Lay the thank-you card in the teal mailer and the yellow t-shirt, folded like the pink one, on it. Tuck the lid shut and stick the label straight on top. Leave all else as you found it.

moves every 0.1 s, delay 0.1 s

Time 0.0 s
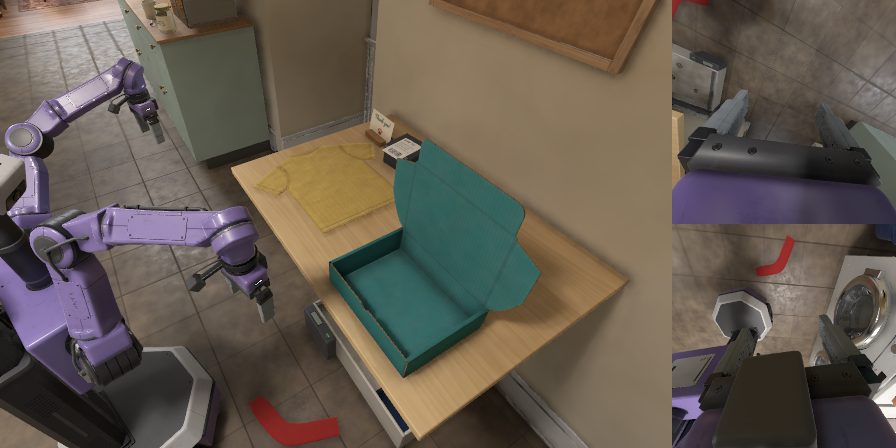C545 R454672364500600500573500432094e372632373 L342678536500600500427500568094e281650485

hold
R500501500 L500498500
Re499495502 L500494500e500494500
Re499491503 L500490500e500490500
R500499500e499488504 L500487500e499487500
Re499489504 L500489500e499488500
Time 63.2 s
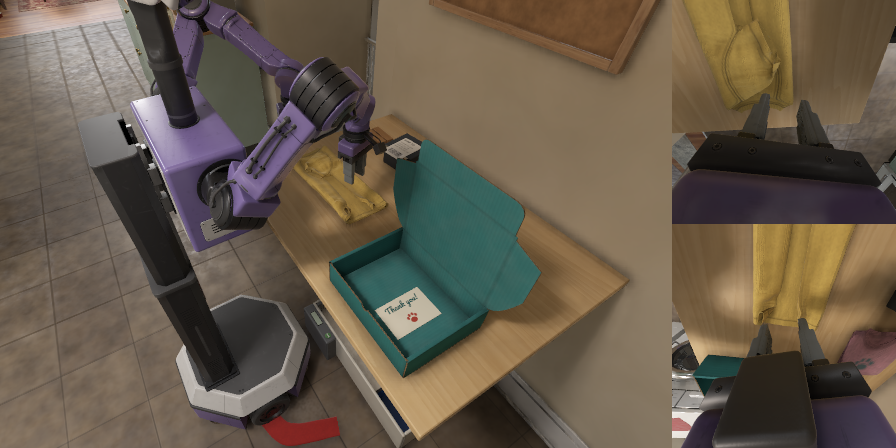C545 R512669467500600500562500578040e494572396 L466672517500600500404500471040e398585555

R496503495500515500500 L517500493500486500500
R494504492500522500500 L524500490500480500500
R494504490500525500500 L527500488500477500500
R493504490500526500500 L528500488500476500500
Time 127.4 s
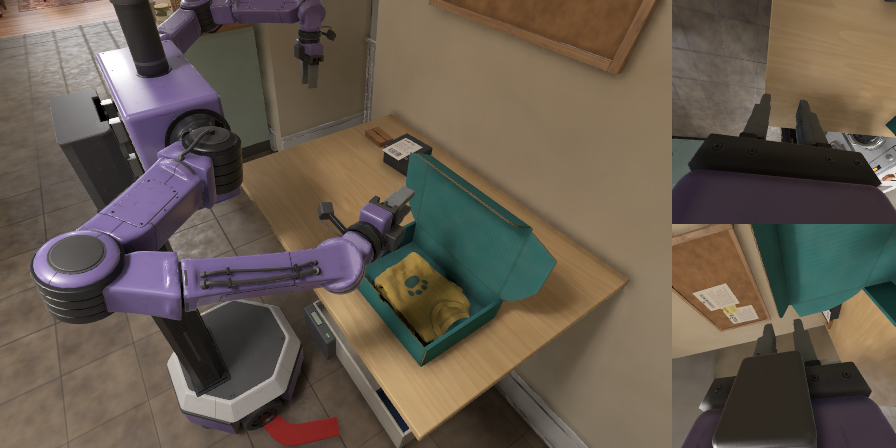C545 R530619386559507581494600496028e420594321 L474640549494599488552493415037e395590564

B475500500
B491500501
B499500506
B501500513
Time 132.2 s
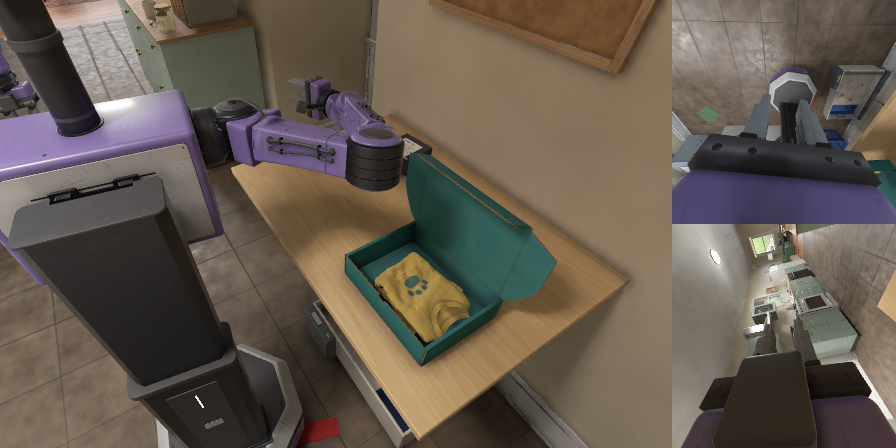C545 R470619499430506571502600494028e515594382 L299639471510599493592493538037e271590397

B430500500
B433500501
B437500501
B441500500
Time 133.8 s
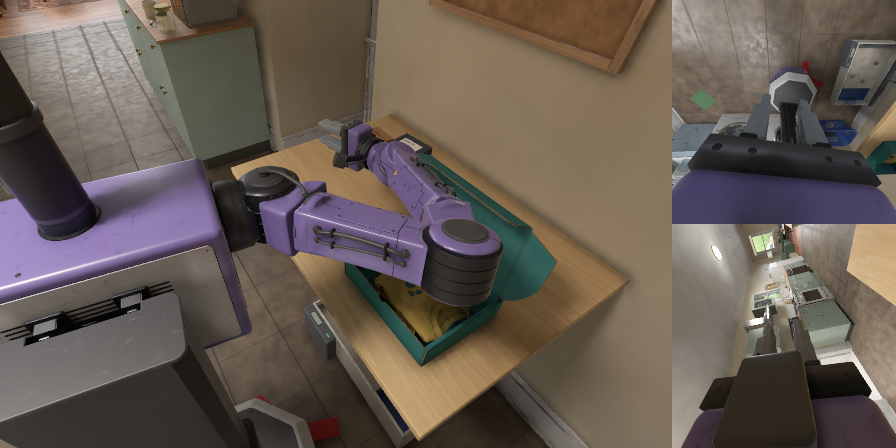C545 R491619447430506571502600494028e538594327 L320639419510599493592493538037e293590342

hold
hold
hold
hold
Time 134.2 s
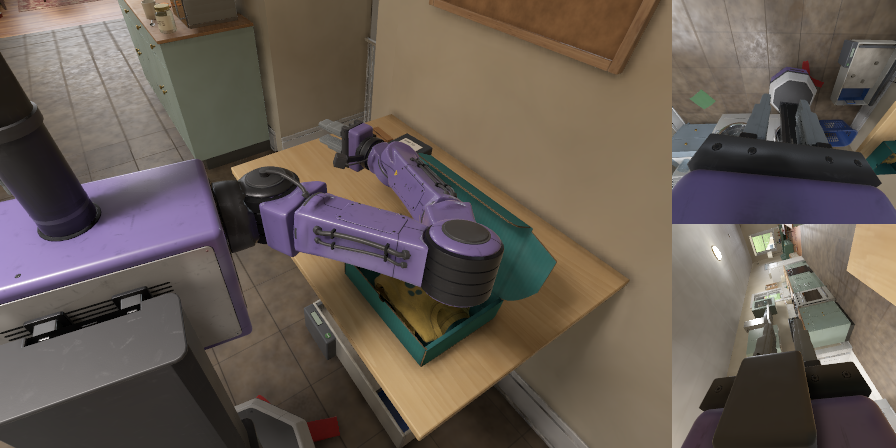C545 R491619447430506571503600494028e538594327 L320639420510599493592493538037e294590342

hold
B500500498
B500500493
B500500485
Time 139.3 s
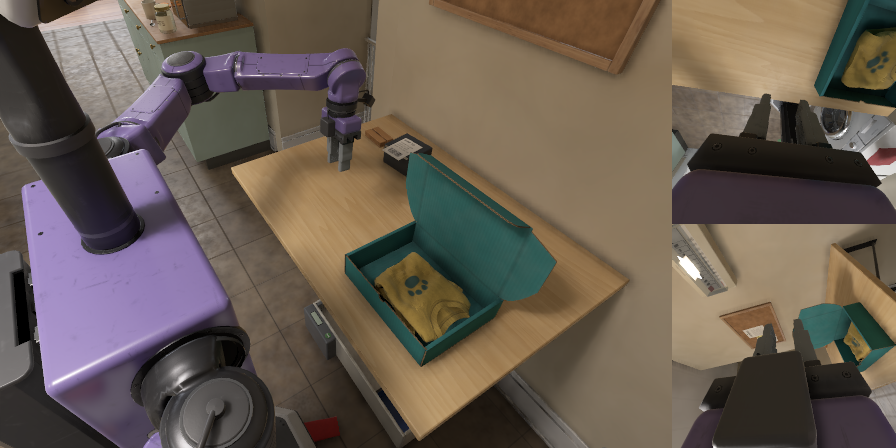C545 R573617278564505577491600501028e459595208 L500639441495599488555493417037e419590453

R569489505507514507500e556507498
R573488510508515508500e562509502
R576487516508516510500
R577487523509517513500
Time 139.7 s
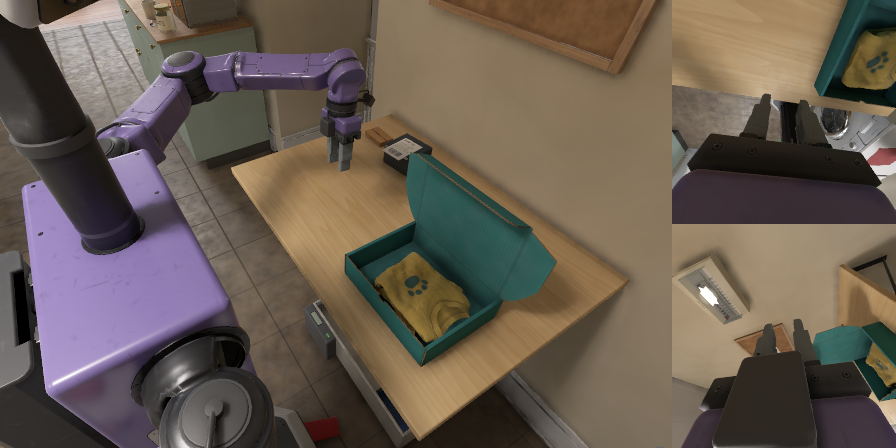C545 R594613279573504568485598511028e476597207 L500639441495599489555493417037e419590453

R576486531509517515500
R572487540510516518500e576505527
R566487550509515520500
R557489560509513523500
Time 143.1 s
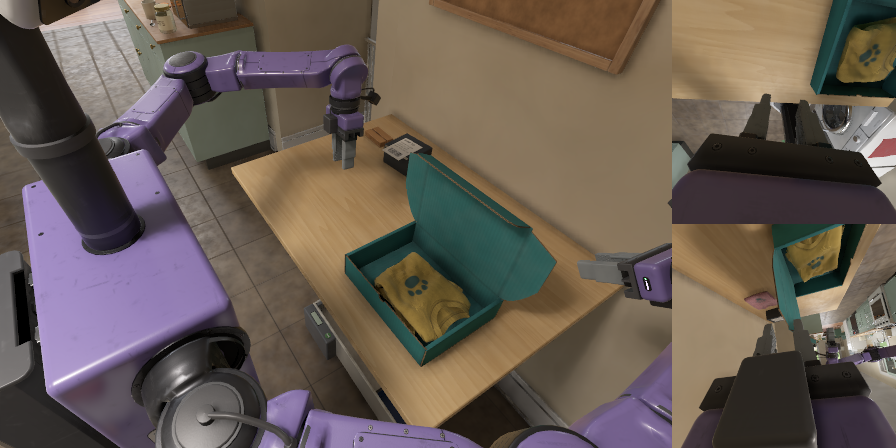C545 R600619346473570566408501462028e544596268 L504638441499599485544487411037e421590452

L538483504490539476500e515511497
L541481505491542472500e517512496
L542479507492543468500e516512496
L542479508494542466500e516514495
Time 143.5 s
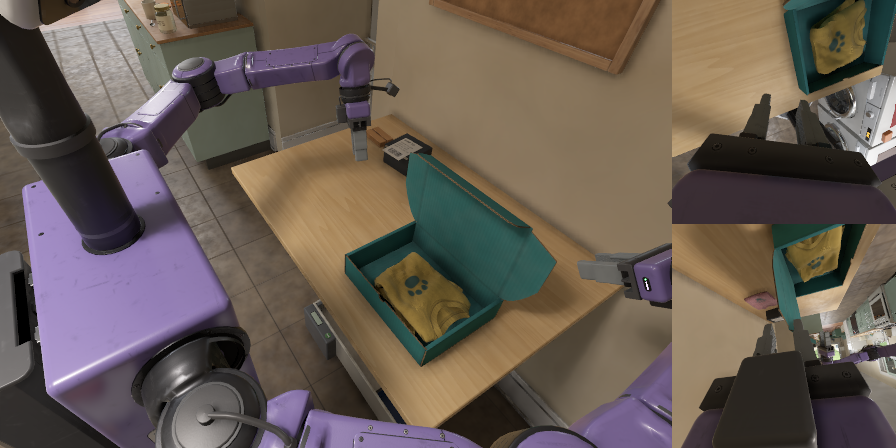C545 R600619346473570566408501462028e544597268 L515633442513595472502472404037e425593451

L539480510496539464500e516515496
L536483511498535464500e516516496
L532485512499531465500
L527488513501526468500
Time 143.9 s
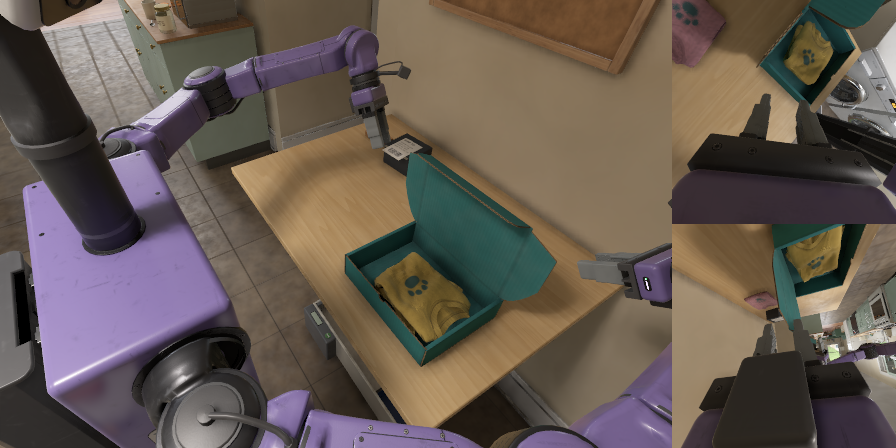C545 R600619346473570566408501462028e544596268 L527626444530585457452475416037e431597450

L521491511501521472500
L516493510502515478500
L511495507502510484500
hold
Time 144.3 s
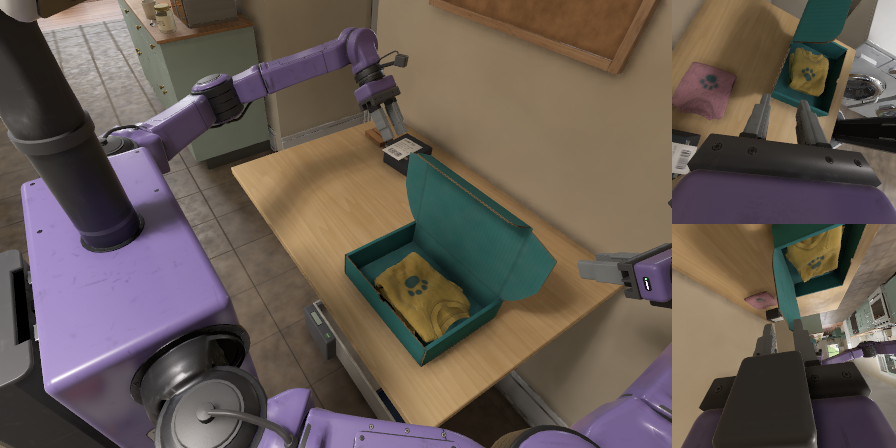C545 R600619346473570566408501462028e544596267 L535623448543574448427494431037e434600448

hold
hold
hold
hold
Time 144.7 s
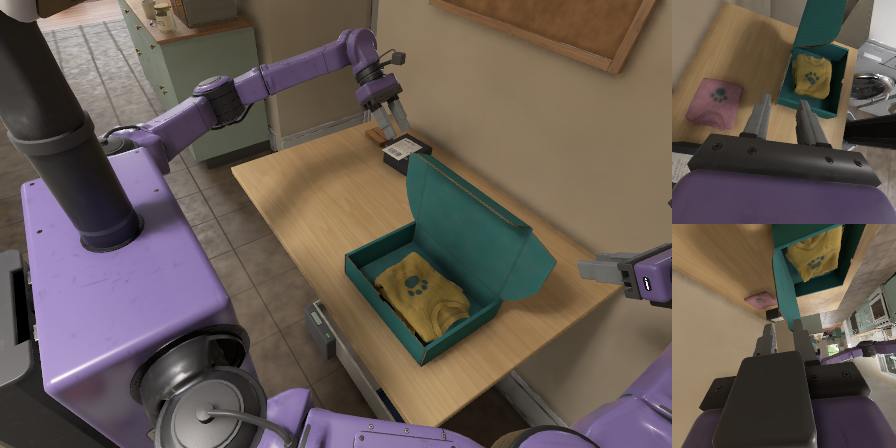C545 R600619346473570566408501462028e544596267 L537622449547571447424501435037e434601448

R499508508500496499503 L505505497500504500500
R497517517500492499506 L510510495500507499497
R496525524500488499500 L514515492500511499500
R495528527500488499500 L516518491501511499500
R494527526500491499500 L516520489501509499500
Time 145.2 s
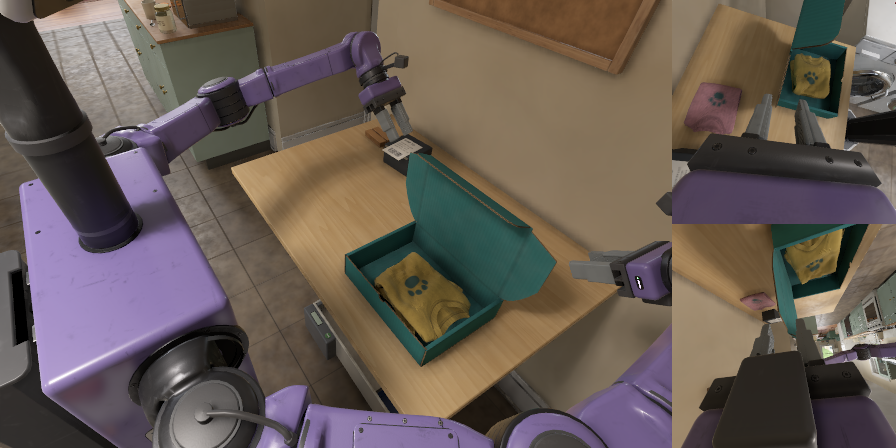C545 R599623350470571564410502456034e544596272 L539625448544570444421502439034e439601446

R492525523 L515520486
R490522520 L513521484
R489521519500499500497 L512520482500501500497
R489521519 L512521482
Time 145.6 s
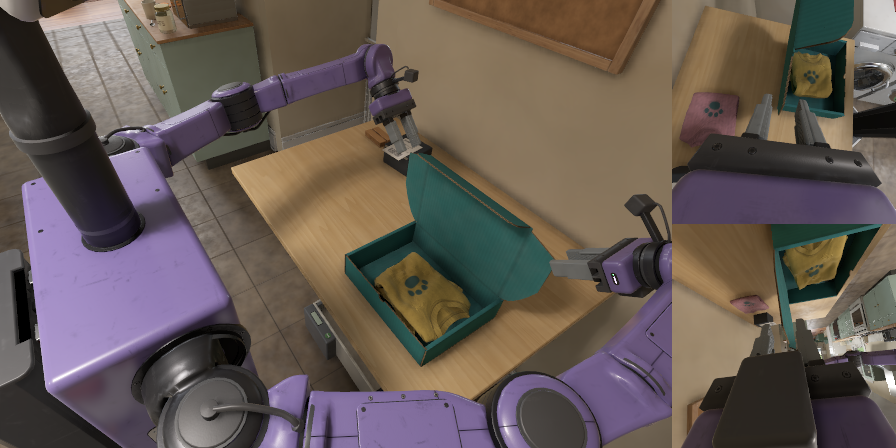C545 R597631357465571561414502449034e545599280 L544631444540570441416503446034e445602442

R490522519 L512521482
R490522519 L512522483
R490520518 L512520483
R492514513 L508515487
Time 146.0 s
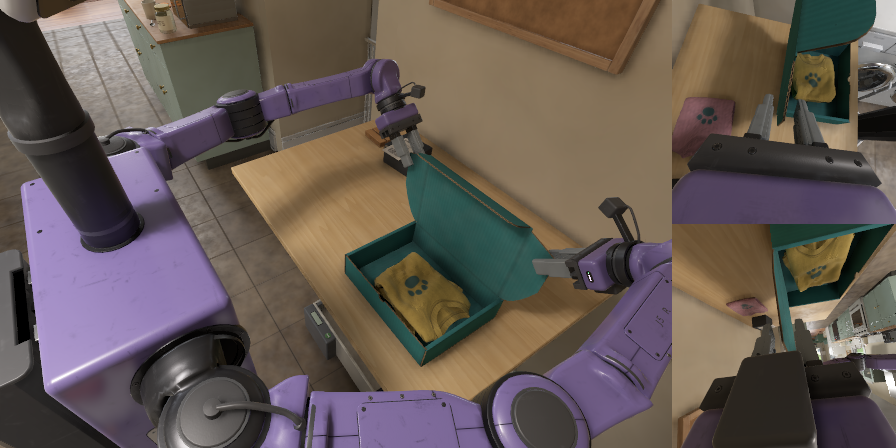C545 R594638363465571561414502448031e544602281 L547637439540570441416502446031e447605440

R495508507
hold
hold
hold
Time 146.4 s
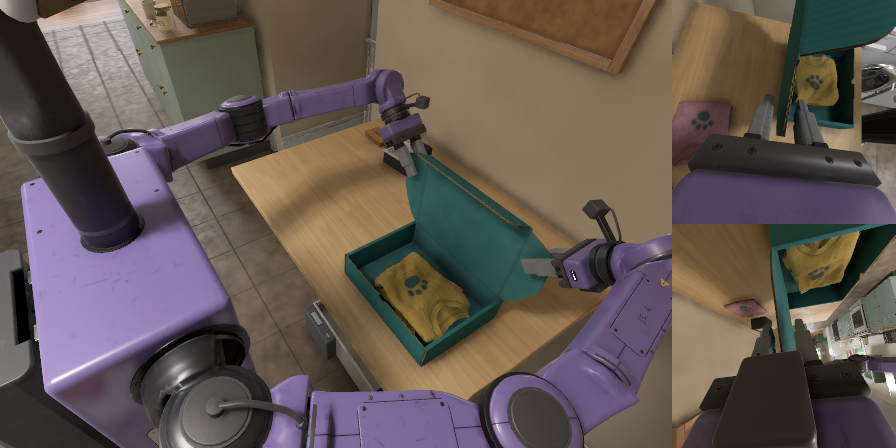C545 R592641366465571561414502448031e544604282 L549641435540570441416502446031e449607439

R500500500500500500477 L500500500500500500476
hold
hold
R500500500500500500497
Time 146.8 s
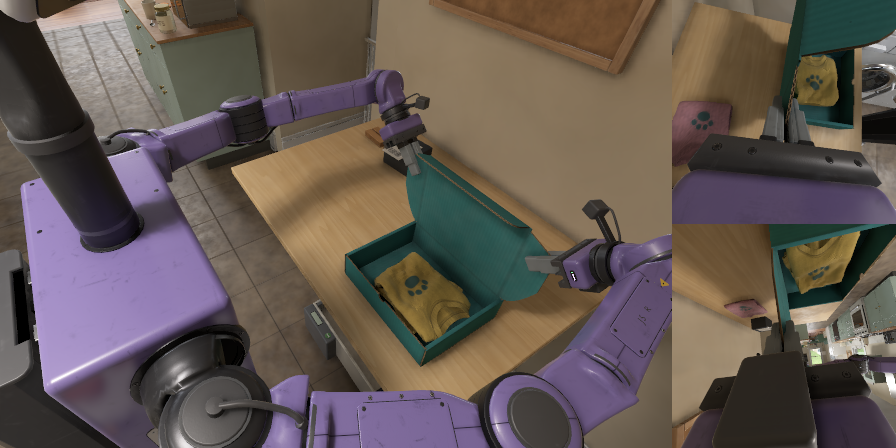C545 R592641366465571561414502449007e544604282 L549641435540570441416502446007e449607439

hold
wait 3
R499500499500505500500 L499500499500494500500
R498500499500511500500 L498500499500489500500
R496500498501515500500 L497500498500485500500
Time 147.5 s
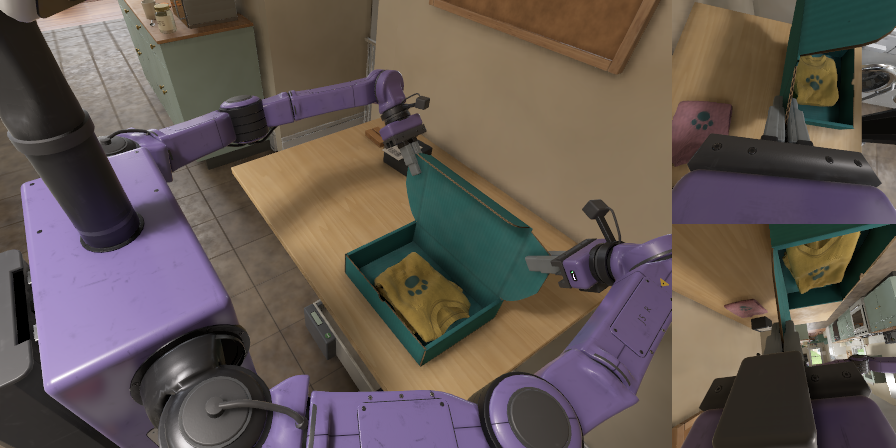C545 R592641367465571561414502449007e544604282 L549641435540570441416502445007e448607439

R495500498501517500500 L497500497500483500500
R496500498501518500500e496511466 L497500497500482500500e472515514
R496500499501518501500 L497500497499482499500
R496500499501518501500 L497500497499482499500
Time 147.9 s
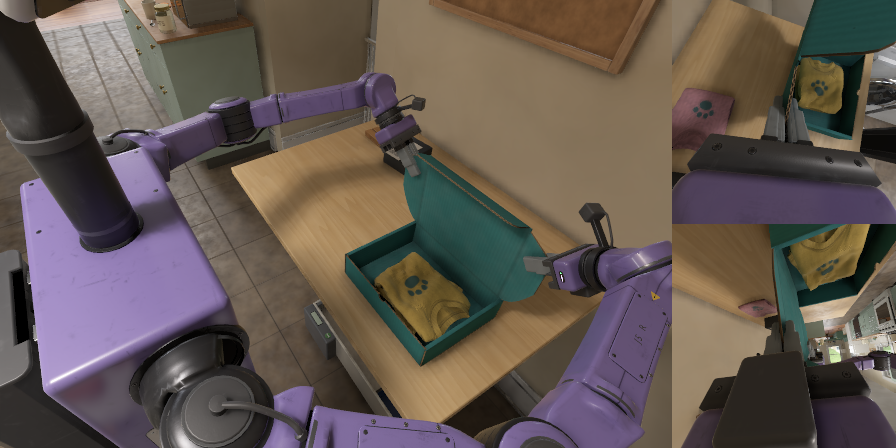C545 R591641366477571567407503464007e544607271 L548641435549571449427502432007e440611444

R496500499501518501500 L498499497499482499500
R496500500500518501500 L498500496499482500500
R496500500500518501500 L498500496499482500500
R496500500500518501500 L498500496499482500500
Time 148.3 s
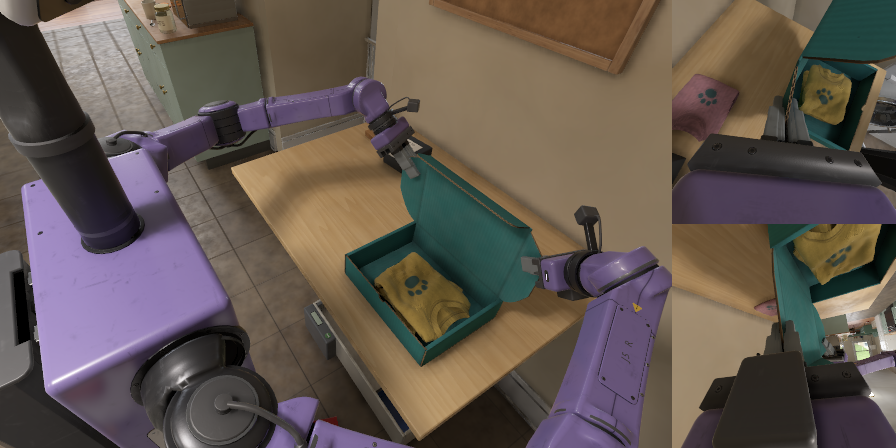C545 R590641366489570571402503482007e542609262 L548641434559570459441503419007e433614447

R495500500500518500500 L499500496499482500500
R495500500500518500500 L499500496500482500500
R495500500500518500500 L499500496500481500500
R496500501500518501500 L499500495500482500500
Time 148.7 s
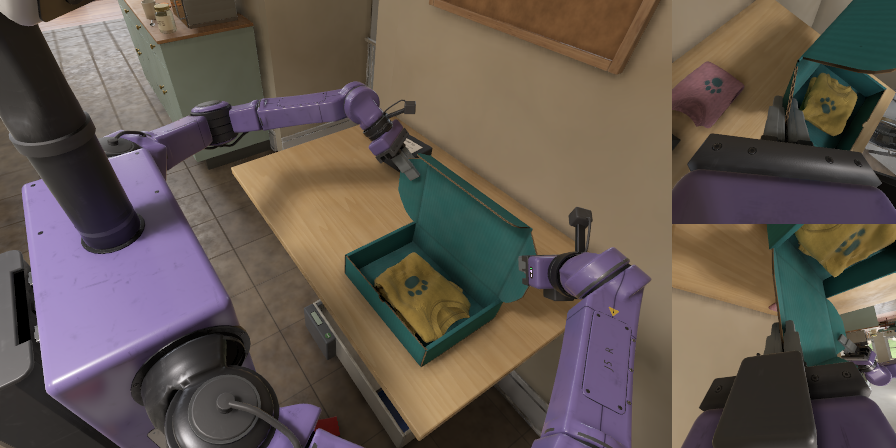C545 R589641365503570572400503502007e540609257 L547641433566569470457502410007e428615449

R496500501500518501500 L499500495499482500500
R496500502500518500500 L499500496499482500500
R496500502500518500500 L500500496500482500500
R496500502500518500500 L500500496500482500500
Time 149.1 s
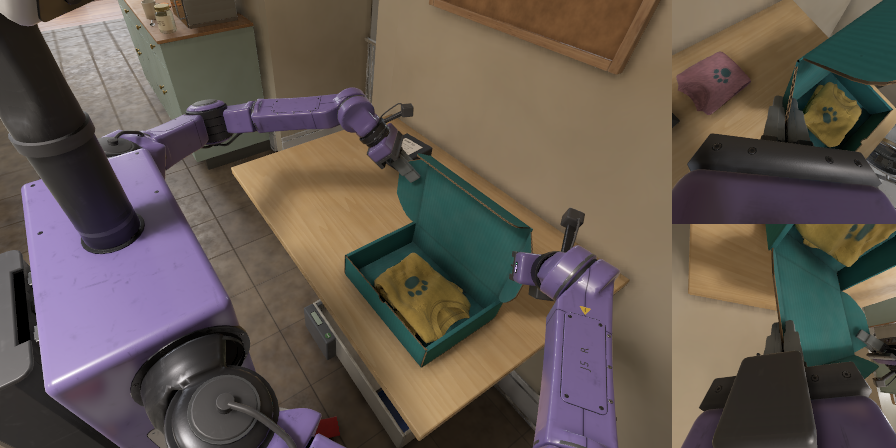C545 R587641366516569570402502521007e539608253 L547641432570569483476501403007e425615450

R496500502500518500500 L500500496500482500500
R496500502500518500500 L500500496500482500500
R496500502500518500500 L501500495500482500500
R496500502500518500500 L501500495500482500500
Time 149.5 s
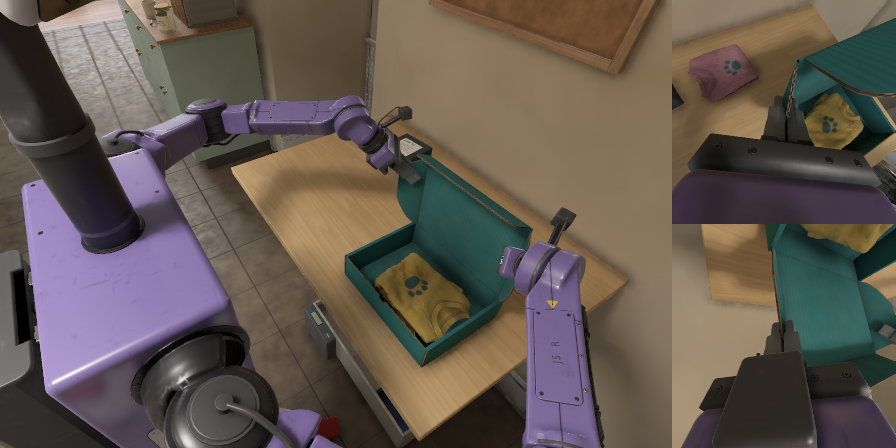C545 R586641366530569566408502539007e539607252 L546641431572569497495501400007e425614450

R497500503500518500500e502504506 L501500495500482500500
R497500503500518500500 L501500496500482500500
R497500503500517501500 L501500496499482500500e514500495
R497500503500517501500 L502500496499482500500e516501494
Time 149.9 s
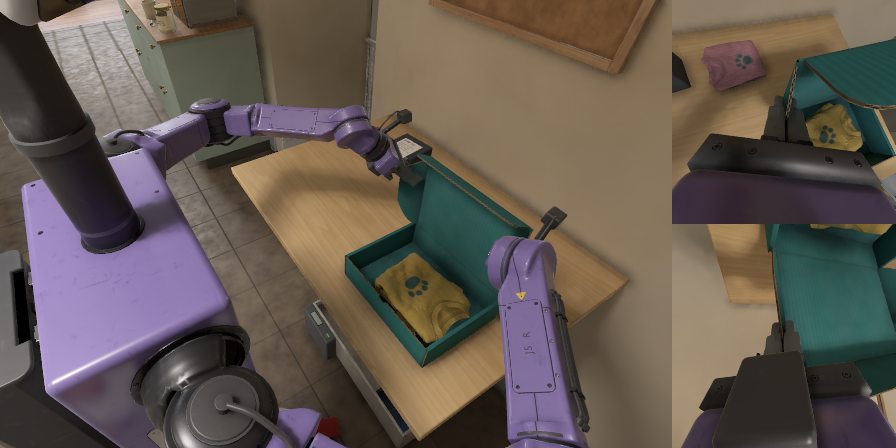C545 R585641366542569559418501557007e539608253 L546641429572569511514501401007e428614449

R497500503500518500500 L502500496499482500500
R497500504500518500500 L502500496500482500500
R497500504500518500500 L502500496500482500500
R498500504500518500500 L502500496500482500500
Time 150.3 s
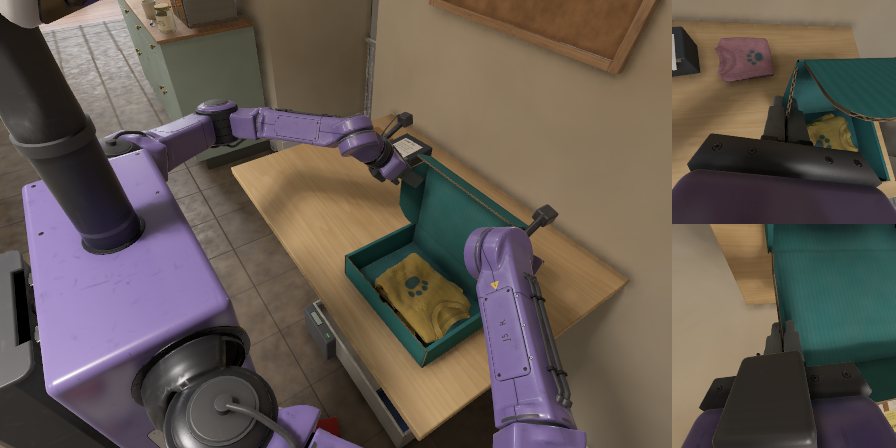C545 R584641367552569551430501571007e541608257 L547641428569569524533500406007e432614448

R498500504500518500500 L502500496500483500500
R498500504500517500500 L502500496500483500500
R498500504500517500500 L503500496499483500500
R498500504500517501500 L503500496499482500500
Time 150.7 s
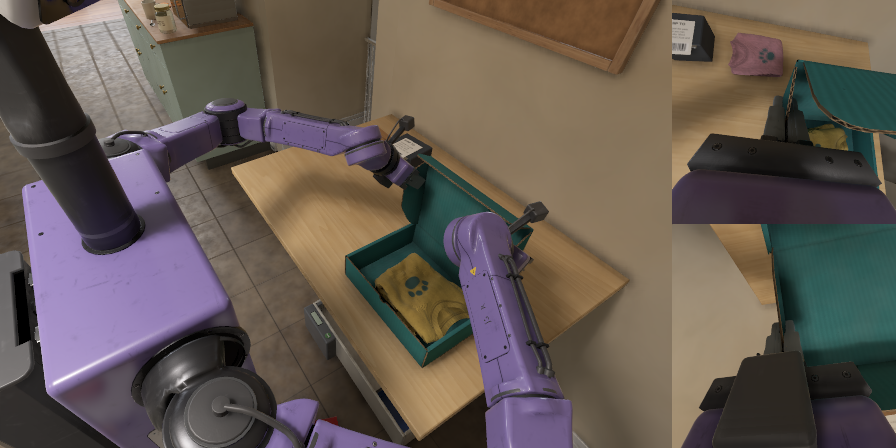C545 R583641368561569540445500583007e542608263 L547641427563568536550500413007e438612445

R498500504500517501500 L503500496499483501500
R499500503500513500500 L502500497500487501500
hold
hold
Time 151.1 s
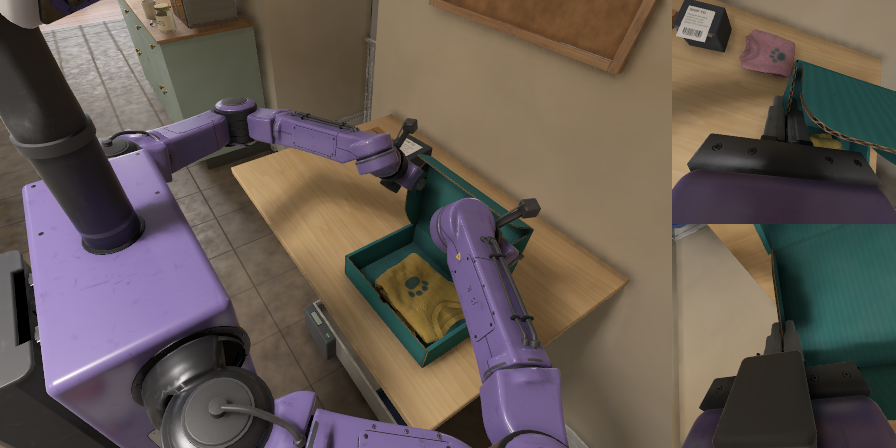C545 R583641369566569529460499592007e544606269 L548641426556569547565499424007e444609442

hold
hold
hold
R494502497501500497500 L495501496502500497500
R489503494503500494500 L490502493504500494500
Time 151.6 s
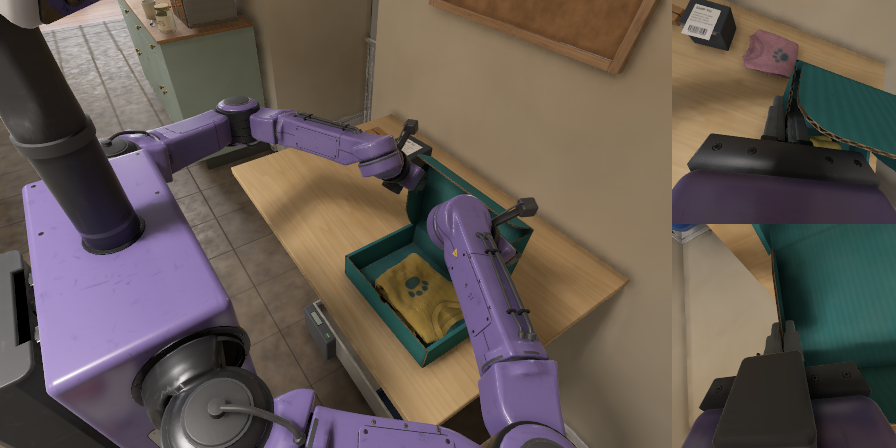C545 R583641369567569527463499593007e544606270 L548641426554569548567499426007e446609441

R485504491505500492500 L485503490505500492500
R483505490506500491500 L483504489506500491500
R482505490506500490500 L483505489506500491500
R483506490506500490500 L483505489506500490500
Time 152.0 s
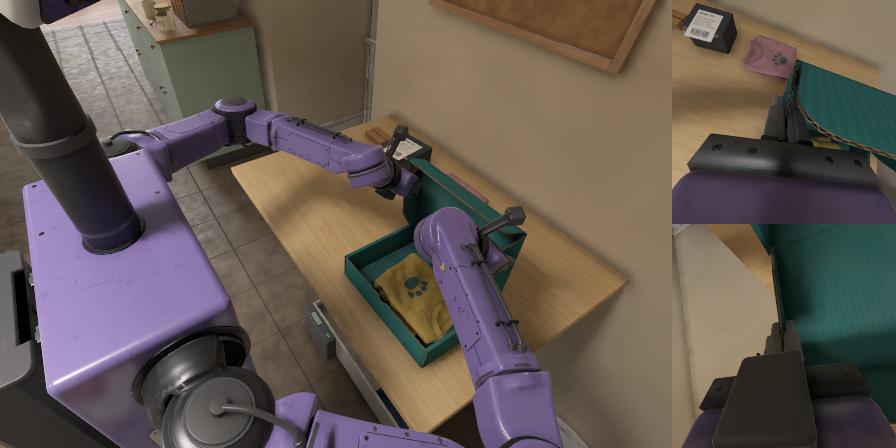C545 R579642367572562530463498593007e543607267 L544642424559562551567498426007e443610443

R483506490506500490500 L484506489506501490500e490509504
R483507490506499490500 L484506489507501490500
R483507490506499490500 L483507489507500490500
R483508490506500490500 L483508489507500490500
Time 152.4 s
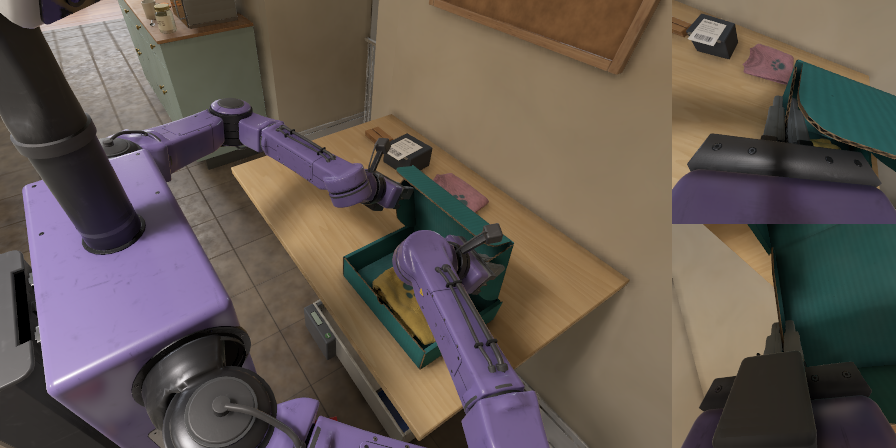C545 R574644364579551534463495593007e542609262 L539644421566552555566495425007e439612445

R483508490506500490500 L484508489506500490500
R484508490506500490500 L484509490506500490500
R484509491505500490500 L485509490507500490500
R484509491505500490500 L485510490507500490500
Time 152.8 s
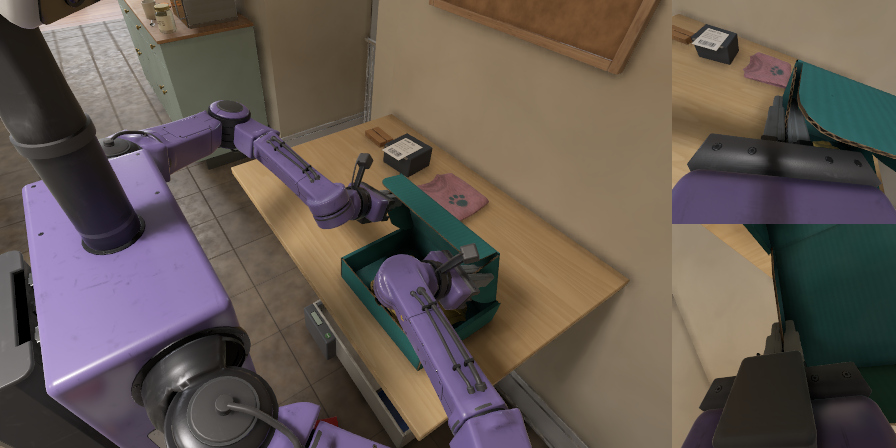C545 R569646361583540538462493592007e541612259 L534646417571540558566493425007e437614445

R484510491506500490500 L485510490507500490500
R485510491506500490500 L485511490507500490500
R485511491506500489500 L485511490507500490500
R486511491506500489500e495516498 L486512491507500490500
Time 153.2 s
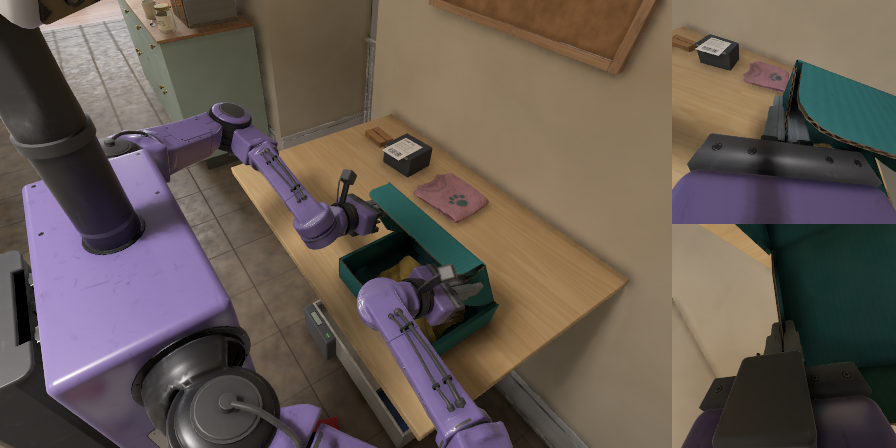C545 R564649358587528540461491592007e540615258 L530649414574528561565491424007e437616445

R486511492506500489500 L486512491506500490500e502512495
R486512492506500490500 L486513491506500490500
R486512492506500490500 L486513491506500490500
R487513492506500490500 L487514491507500490500
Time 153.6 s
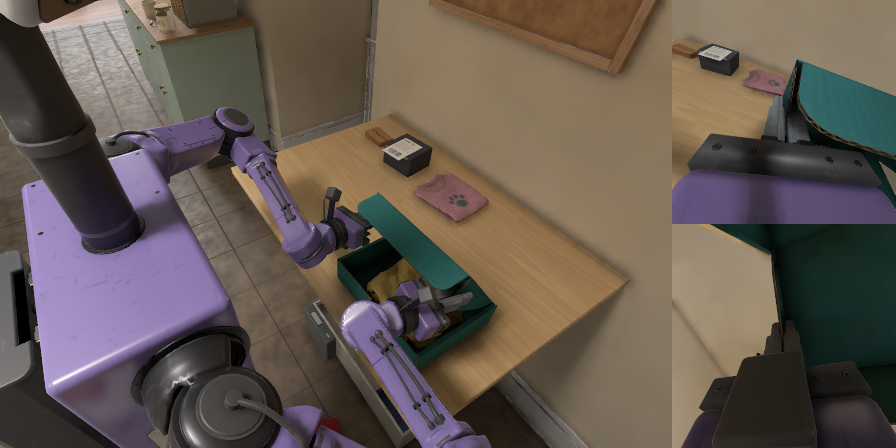C545 R560652355590516541460489591007e538619257 L525652412577516562564489424007e438618444

R487513493505500489500 L487514492507500490500
R488513493505500489500 L488514492507500490500
R488513493506500489500 L488514492507500490500
R489513494506500490500 L489514493507500491500
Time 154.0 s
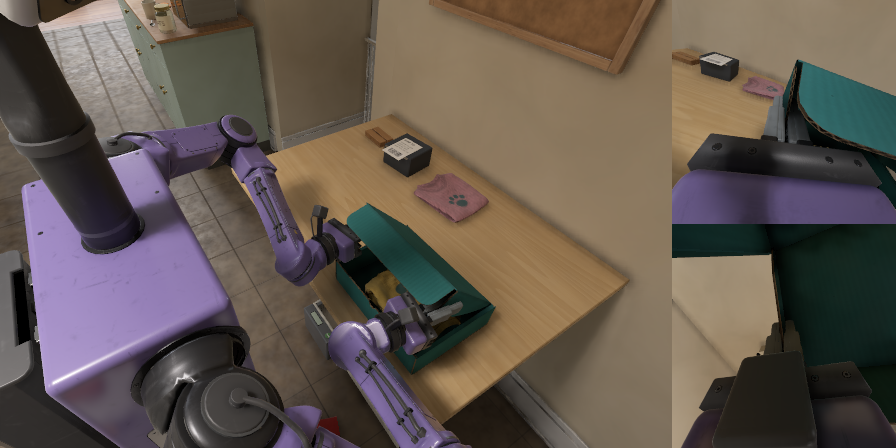C545 R556656353591503542459488590007e537624258 L521656409578503563562487423007e439622442

R491510495 L492511495505500493500
L495507497
hold
hold
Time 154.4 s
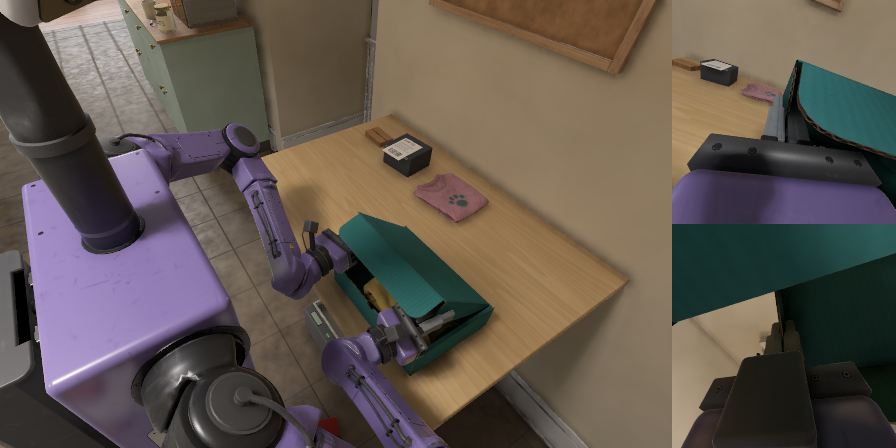C545 R553659351591493542458486589007e536628259 L519659408578493562561486422007e440626440

hold
hold
L500501500500499500517
hold
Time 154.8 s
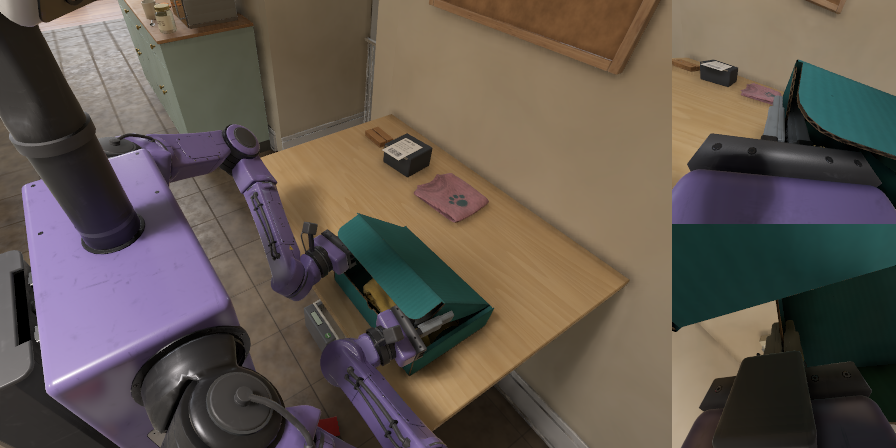C545 R553660351590492542457486589007e536628259 L518659407578492562561486422012e440627439

hold
hold
R500500501500500499500 L495501497502502501500
L487501492505505503500
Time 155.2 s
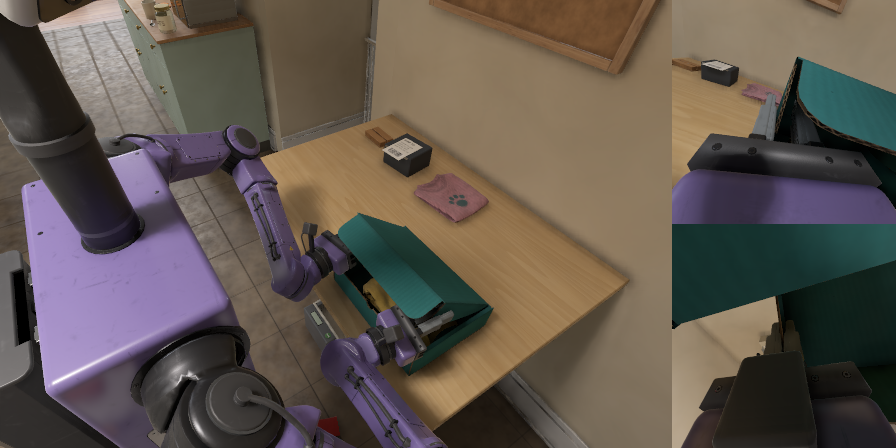C545 R553660351590493542457487589007e536628259 L518660407577492563561486422024e440627439

L477502485506506504500
R500500500 L469503479
L464504481503503503500
L462504490500502504500
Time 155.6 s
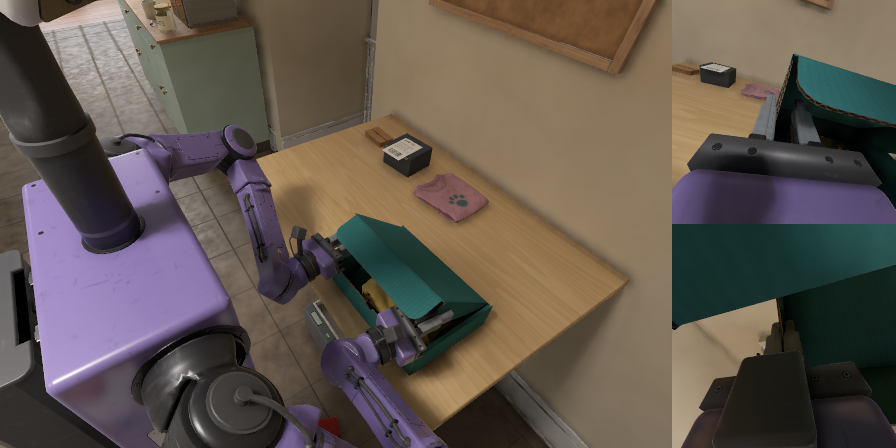C545 R553660351590492542457487589007e536628259 L512660403581492558558492419024e438627440

L463502508499503506500
L468500529497505508500
L478498540495505511500
L491496539491503515500
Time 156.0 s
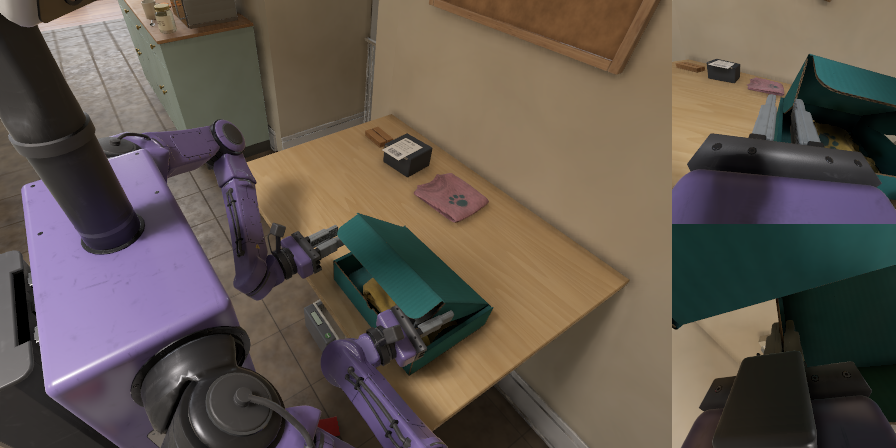C545 R553660351590492542457487589007e536628259 L501661406584498554554495416024e430626445

L502493531487501517500
L510491522485499519500
L515489517483499519503
L517489514483498520500
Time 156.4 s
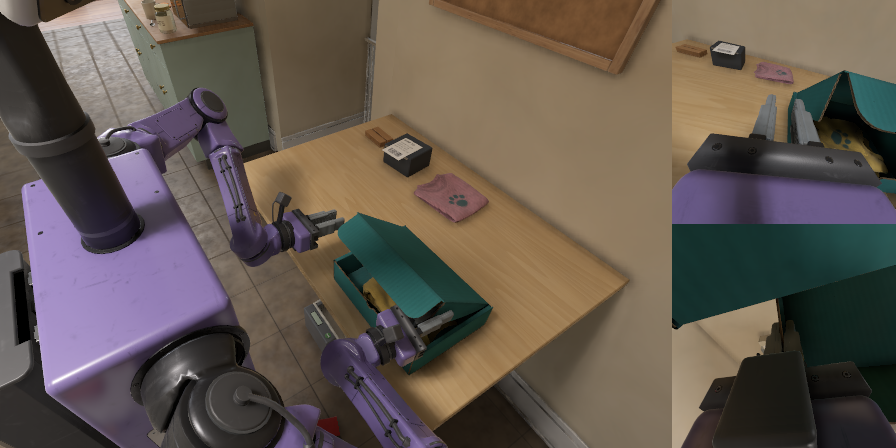C545 R553660351590492542457487589007e536628259 L501659415583519552554495416024e421610452

L517489514482498520500
L516488513482498520500
L515487511482498519500
L514485508482498518500
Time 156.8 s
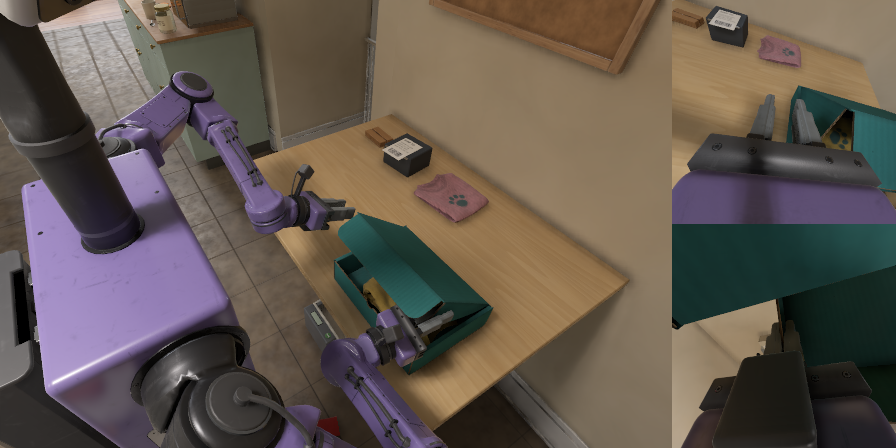C545 R553660351590492542457487589007e536628259 L507655420575545548557491419027e416602454

L512483504482495516504
L509481500481492514500
L506479496480489512505
L504477493480487510500
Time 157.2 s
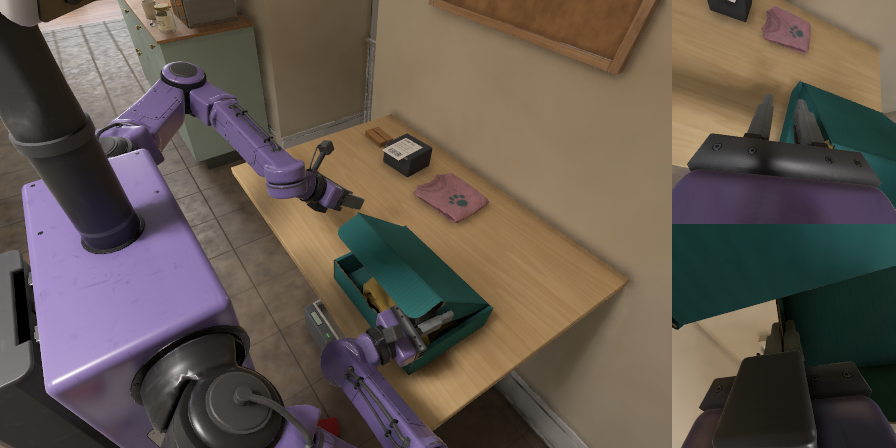C545 R553660351590492542457487589007e536628259 L510650421563565541564486424034e415596454

L503476492480486510500
L503476491481486510500
L502476490481486510505
L503476489481486510500
